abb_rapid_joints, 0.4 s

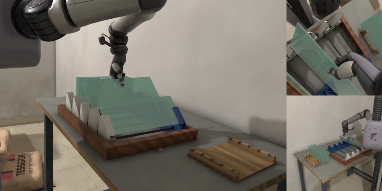R joints 131 63 44 132 -85 -81 -8, 327 -225 953, -25 -67 -70, 27 64 -72, 0, tips 13 34 104, 20 44 106, 5 45 105, -8 37 47. Torso joints 782. Base. Camera -372 -753 1113, 83 51 -22, 54 -84 7
MoveAbsJ [130.7,63.4,43.5,131.7,-85.1,-80.8,-7.5], vmax, fine, tool0;
g_MoveTo 0.0;
Set_thumb [12.9,34.0,103.8];
Set_index [19.9,44.5,105.7];
Set_middle [5.1,44.6,104.6];
Set_ring [-8.3,36.6,46.6];
Set_torso [781.7];
Set_base [0.0,0.0,0.0];

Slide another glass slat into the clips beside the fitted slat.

MoveAbsJ [130.2,64.2,42.7,130.5,-84.8,-80.8,-8.3], vmax, fine, tool0;
Set_thumb [21.1,78.8,65.9];
Set_index [12.0,16.3,87.5];
Set_middle [3.1,21.5,87.0];
Set_ring [-8.3,36.7,46.6];
Set_base [0.1,0.1,0.0];
